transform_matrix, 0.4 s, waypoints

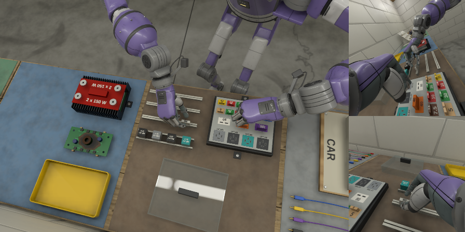R 567 57 49, -10 46 -88, 95 30 5, 9, tips 15 30 125, 15 65 126, 7 43 74, -10 40 66. L 490 209 100, 14 -32 -94, -61 72 -34, 0, tips 21 -44 81, 17 -48 125, 6 -43 74, -10 -40 66. Base. Camera 800 255 827, -27 -28 -92, -54 84 -9
right matrix: -0.289 0.952 -0.102 0.567 0.834 0.303 0.461 0.057 0.470 0.048 -0.881 0.049; gripper: 0.009; thumb: 0.015 0.030 0.125; index: 0.015 0.065 0.126; middle: 0.007 0.043 0.074; ring: -0.010 0.040 0.066
left matrix: -0.781 -0.608 0.144 0.490 -0.618 0.718 -0.319 0.209 0.091 -0.338 -0.937 0.100; gripper: 0.000; thumb: 0.021 -0.044 0.081; index: 0.017 -0.048 0.125; middle: 0.006 -0.043 0.074; ring: -0.010 -0.040 0.066
base: 0.000 0.000 0.000

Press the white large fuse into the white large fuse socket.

right matrix: -0.289 0.952 -0.100 0.567 0.835 0.302 0.460 0.056 0.468 0.049 -0.882 0.034; index: 0.015 0.064 0.126; middle: 0.007 0.044 0.074; ring: -0.010 0.041 0.065
left matrix: -0.781 -0.608 0.145 0.492 -0.618 0.718 -0.320 0.204 0.090 -0.339 -0.936 0.100
